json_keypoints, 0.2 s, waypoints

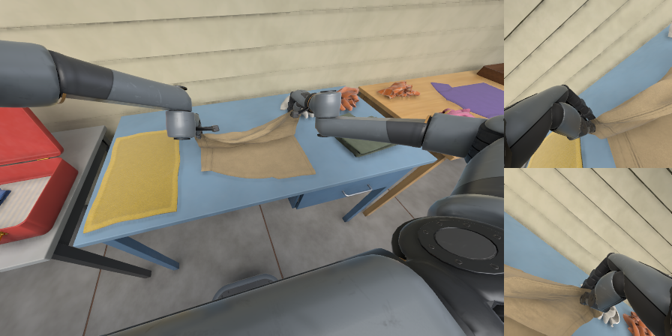R 695 -337 981, 41 0 -91, 91 0 41, 0, tips 15 35 124, 24 49 124, 6 52 126, -13 47 121. L 685 59 945, 26 -1 -96, -96 -1 -26, 0, tips 17 -41 124, 24 -57 126, 6 -58 126, -13 -49 121. Base. Head -14 52. Camera 123 -19 1391, 60 -15 -78, -25 -97 0
{"right": {"points": [645.1, -337.0, 1090.2, 685.7, -337.3, 976.8, 703.9, -337.2, 985.1], "thumb": [14.7, 35.0, 124.3], "index": [23.6, 48.7, 124.3], "middle": [5.6, 52.0, 126.0], "ring": [-12.6, 47.3, 121.3]}, "left": {"points": [653.0, 59.6, 1060.8, 675.0, 58.8, 942.4, 694.5, 59.0, 947.8], "thumb": [16.6, -41.0, 124.0], "index": [24.4, -57.3, 125.9], "middle": [5.6, -58.2, 125.6], "ring": [-12.7, -48.6, 121.1]}, "base": [0.0, 0.0, 0.000], "head": [-0.250, 0.901]}

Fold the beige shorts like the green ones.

{"right": {"points": [620.3, -336.8, 1064.3, 664.9, -337.0, 952.5, 682.8, -337.0, 961.4], "thumb": [20.4, 67.9, 109.9], "index": [22.6, 31.2, 115.5], "middle": [5.6, 40.2, 120.0], "ring": [-12.2, 47.8, 121.3]}, "left": {"points": [632.6, 58.6, 1045.1, 656.9, 58.3, 927.2, 676.1, 58.6, 932.8], "thumb": [20.7, -71.3, 109.4], "index": [22.4, -36.6, 117.1], "middle": [5.6, -46.4, 120.2], "ring": [-13.2, -48.7, 121.0]}, "base": [0.0, -0.1, 0.000]}
